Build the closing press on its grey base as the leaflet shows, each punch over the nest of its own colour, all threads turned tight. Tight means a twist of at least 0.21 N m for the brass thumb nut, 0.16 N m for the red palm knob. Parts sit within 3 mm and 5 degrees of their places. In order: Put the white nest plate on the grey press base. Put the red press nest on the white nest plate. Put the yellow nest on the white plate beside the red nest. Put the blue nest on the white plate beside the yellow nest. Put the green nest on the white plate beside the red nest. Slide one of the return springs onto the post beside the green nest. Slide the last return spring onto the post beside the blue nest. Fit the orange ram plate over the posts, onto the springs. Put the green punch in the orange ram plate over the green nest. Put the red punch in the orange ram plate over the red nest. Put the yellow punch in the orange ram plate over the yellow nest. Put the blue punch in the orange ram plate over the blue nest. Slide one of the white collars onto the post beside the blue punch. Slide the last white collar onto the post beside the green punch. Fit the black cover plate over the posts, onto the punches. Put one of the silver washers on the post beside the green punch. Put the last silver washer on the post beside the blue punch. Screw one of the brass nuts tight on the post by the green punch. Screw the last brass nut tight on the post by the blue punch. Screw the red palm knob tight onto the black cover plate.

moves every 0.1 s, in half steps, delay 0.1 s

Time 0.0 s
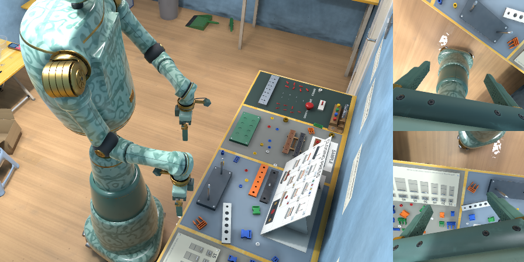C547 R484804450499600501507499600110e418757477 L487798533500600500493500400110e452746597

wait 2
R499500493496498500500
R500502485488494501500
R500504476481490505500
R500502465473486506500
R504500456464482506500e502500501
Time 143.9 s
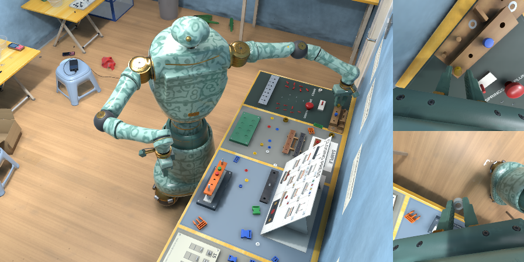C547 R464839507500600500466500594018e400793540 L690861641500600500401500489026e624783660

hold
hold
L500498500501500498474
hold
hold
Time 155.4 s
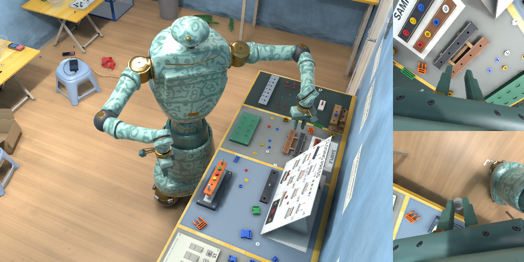C547 R464839507500600500466500594018e400793540 L624843582500600500401500489026e625783654

L590508564
L588510563
L587510565
L587510565
L588512563
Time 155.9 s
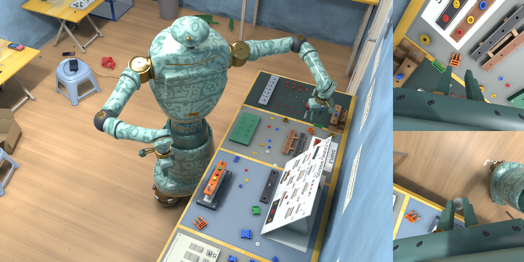C547 R464839507500600500466500594018e400793540 L648846599500600500401500489026e622777666

L588514563
L588516563
L584518561
L579522559
L563524545
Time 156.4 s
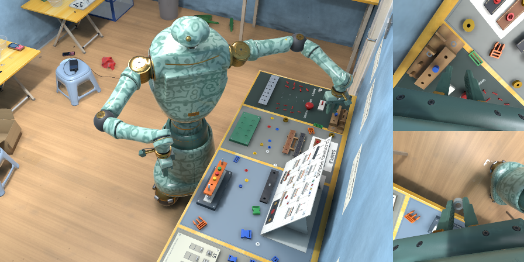C547 R464839507500600500466500594018e400793540 L673850617499600500401499489026e622778666

L541522527
L520516513
L507508505
hold
hold
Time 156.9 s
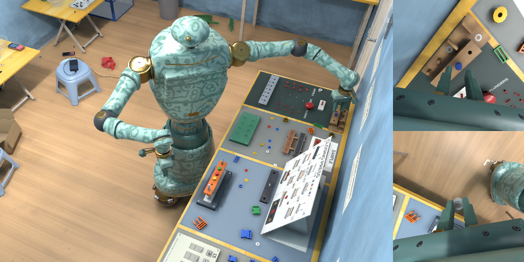C547 R464839507500600500466500594018e400793540 L683855624500600500401500489026e624781661

hold
hold
L500514500498498499500
L500530500
L500532500
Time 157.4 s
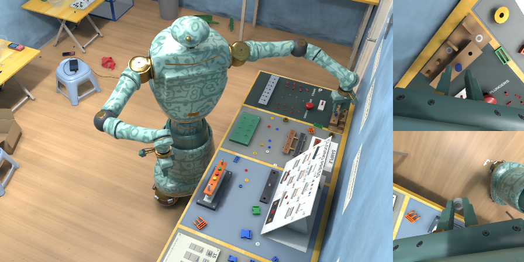C547 R464839507500600500466500594018e400793540 L683856624500600500401500488026e624781661

L500526500
L498514499
hold
hold
hold
L499500502500500500474
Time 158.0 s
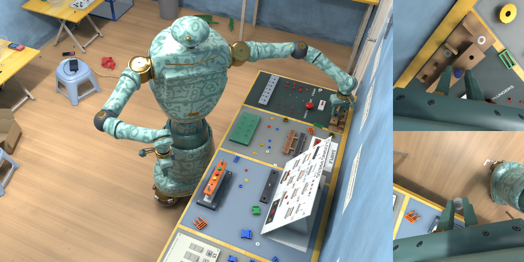C547 R464839507500600500466500594018e400793540 L683862624500600500401500488026e624783659

hold
hold
hold
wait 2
L500478500
L498458499
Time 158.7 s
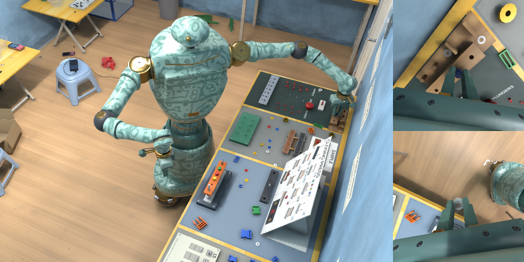C547 R464839507500600500466500594018e400793540 L683862624500600500401500488014e624783659

L490446493
L477446483
L453452464499500502500
L430458445e495488526
L419466436
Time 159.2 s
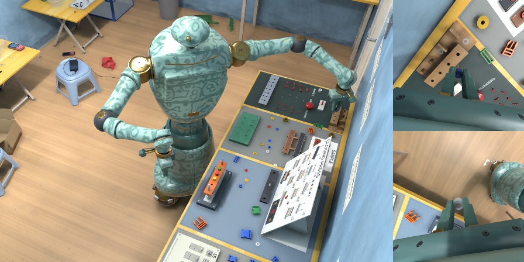C547 R464839507500600500466500594018e400793540 L675848618500600500401500488014e623778665

L416474432
L414480432
L413484429
L413484429
L413486429
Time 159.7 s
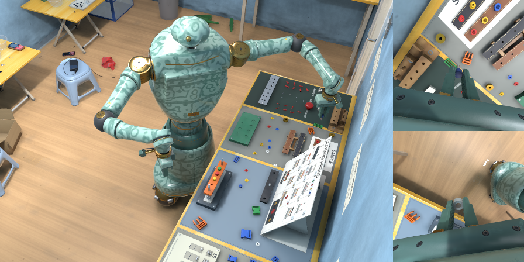C547 R464839507500600500466500594018e400793540 L652842599501600499401500488014e622777666

L413488429
L412488426
L416488428
L415490430
L413492429e504518432
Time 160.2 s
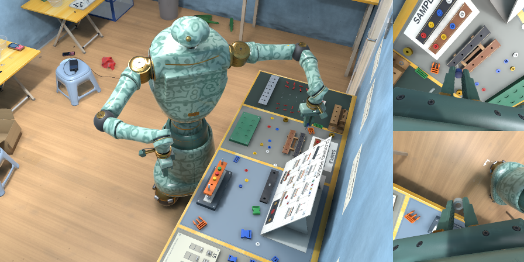C547 R464839507500600500466500594018e400793540 L629838580500600499401500488014e625782654

L415492430
L415490430500502500500
L415492430
L415492430
L415492430
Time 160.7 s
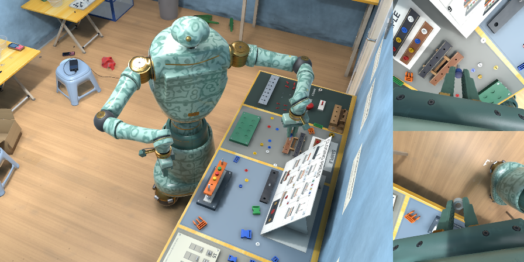C547 R464839507500600500466500594018e400793540 L606836560500600500401500489014e624787633

L415492430
L414494432
L414494432
L414494432
L412494433
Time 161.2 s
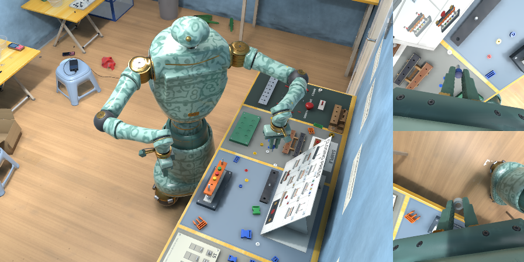C547 R464839507500600500466500594018e400793540 L582835540500600500401500489014e616788607

L412496433
L413496433
L413496435
L411496434
L410496436
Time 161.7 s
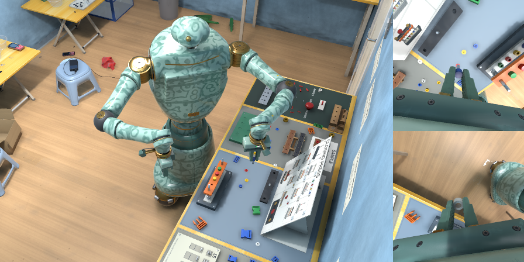C547 R464839507500600500466500594018e400793540 L558834522500600500401500489014e598787585

L409498438e405502443
L407498439
L406500441
L407500444
L407502453
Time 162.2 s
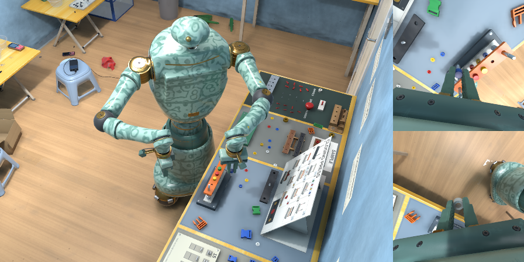C547 R464839507500600500466500594018e400793540 L532834505500600501401500489014e570785570

L414504462
L435508478
L459508493
L481504498
hold
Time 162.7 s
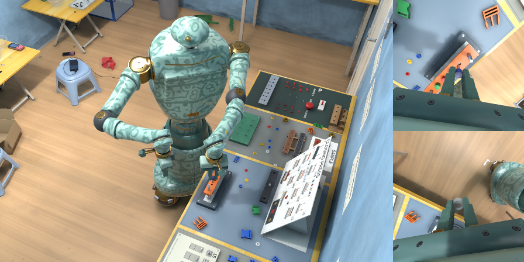C547 R464839507500600500466500594018e400793540 L515835498500600500401500489014e540783566

hold
L502500501
hold
L499504502
L499508502
L501508503
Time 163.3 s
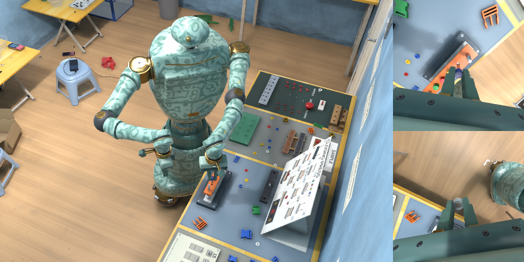C547 R464839507500600500466500594018e400793540 L514836498500600500401500489014e539783567

L501508503
L499510502
L498510504
L499508502
L502508501
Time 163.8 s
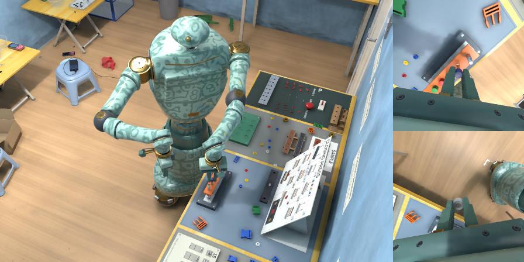C547 R464839507500600500466500594018e400793540 L514839498500600500401500489014e540785567

L499508502
L499510502
L500510500
L500508500
L502508501
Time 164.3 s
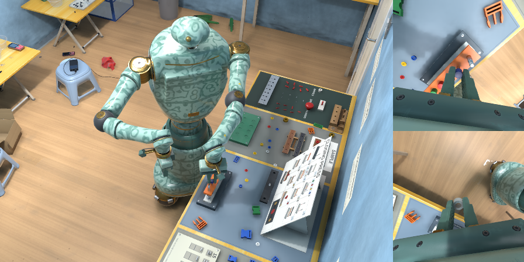C547 R464839507500600500466500594018e400793540 L514842498500600500401500489014e539786567

L502510501
L500510500
L500510500
L499508502
L501508503
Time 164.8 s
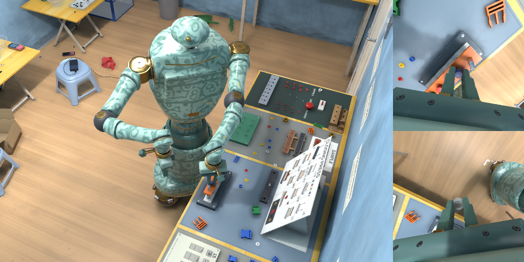C547 R464839507500600500466500594018e400793540 L514845498500600500401500489014e538787567

L502510501
L500508500
L500504500
hold
hold
L500502500500500500510
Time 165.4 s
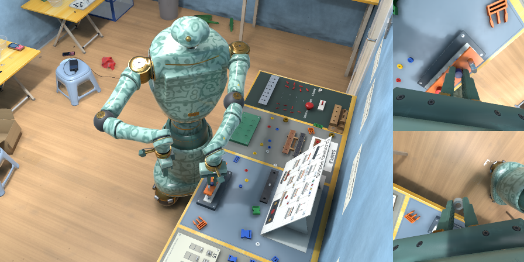C547 R464839507500600500466500594018e400793540 L514847498500600500401500489014e538788567

L500502500500500500509
hold
L499498502
L501488503
L501474503
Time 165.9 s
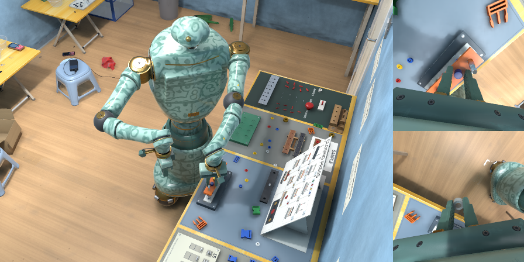C547 R464839507500600500466500594018e400793540 L514847498500600500401500489023e538788567

L510468511
L530470526
L551476544e620508505
L567482560502498501500e633506519
L578488571502496501500e633504530
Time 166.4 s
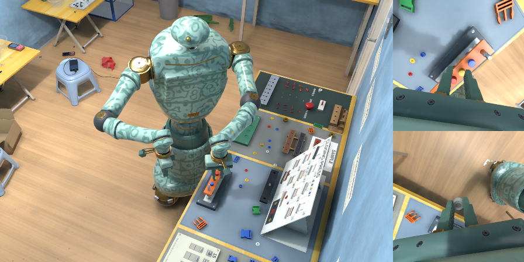C547 R464839507500600500466500594018e400793540 L522840505500600499401500488023e556789567

L581490575e622502541
L582492576
L582494576502498501500
L581498575
L581498575504498500500
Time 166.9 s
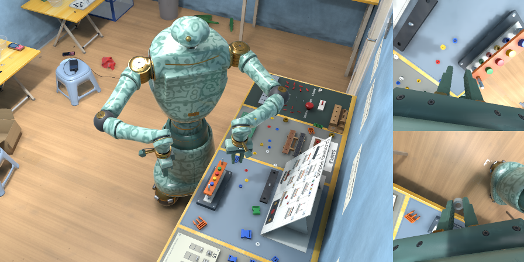C547 R464839507500600500466500594018e400793540 L542838523500600498401500486023e589789579

L581498575504498500500
L581496575502496501500
L581498575e568504583
L581500573
L581500573503498499500
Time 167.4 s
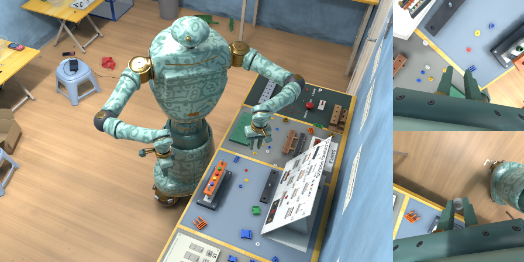C547 R464839507500600500466500594018e400793540 L566837545499600499401499484023e610789599

L581500573
L582500576
L582500576502498501500
L583500574500496500500
L581502573
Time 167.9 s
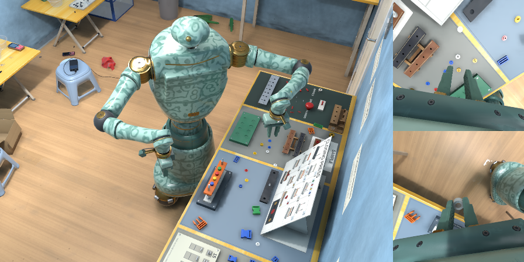C547 R464839507500600500466500594018e400793540 L588837565499600499402499482023e623787626

L581502575503498499500
L580502572503498499500
L580502572
L581502573500498500500
L580502572500496500500
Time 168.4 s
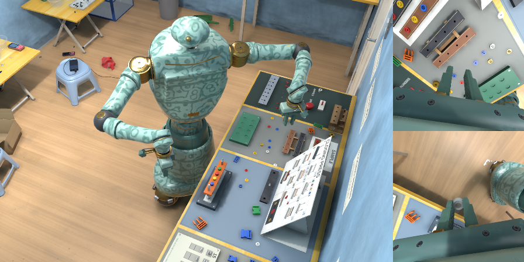C547 R464839507500600500466500594018e400793540 L611838585499600500402499481023e625782654

L581502573
L580504572501498498500
L578504571501498498500
L580504572
L580504572500498500500e480494546
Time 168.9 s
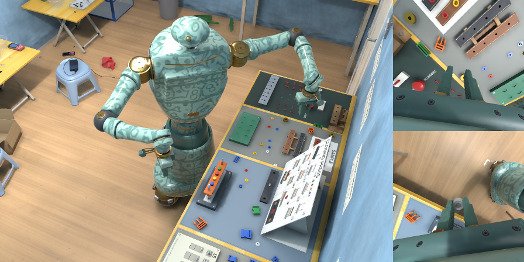C547 R464839507500600500466500594018e400793540 L633839604500600500402500478023e619774674

L580506572e482494536
L578506571501498498500e487496525
L576508571501496498500
L573508567
L562510558
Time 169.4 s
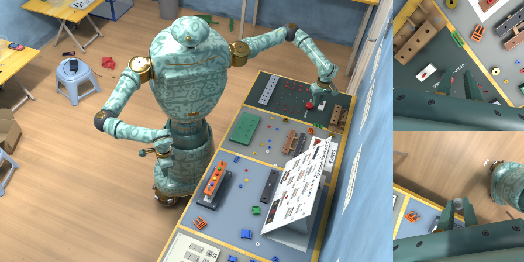C547 R464839507500600500466500594018e400793540 L652841622499600500403499476023e615773683

L543510536
L523508521
hold
hold
hold
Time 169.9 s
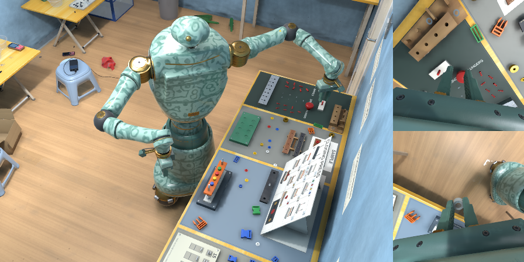C547 R464839507500600500466500594018e400793540 L663844632500600500403500476023e614773684

hold
B500499504
B501494518
B502489535
B503485548
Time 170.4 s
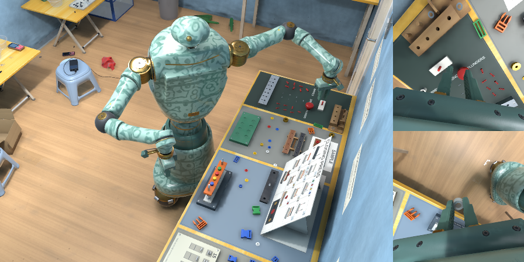C547 R468839506500600500462500593018e402793538 L662844638500600500404500472023e613773686

B503484550
B503486542
B502492526
hold
L502500501
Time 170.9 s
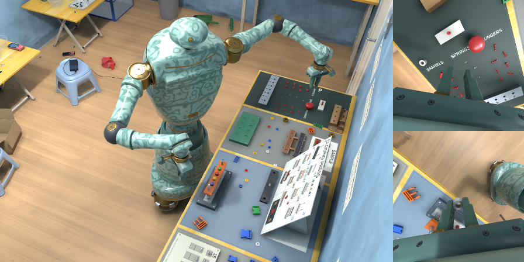C547 R483839502500600500449500586018e414793523 L656843660500600500409500459023e599773703

hold
hold
hold
hold
R512488497 L510506513
R526478492500502500500 L523512528
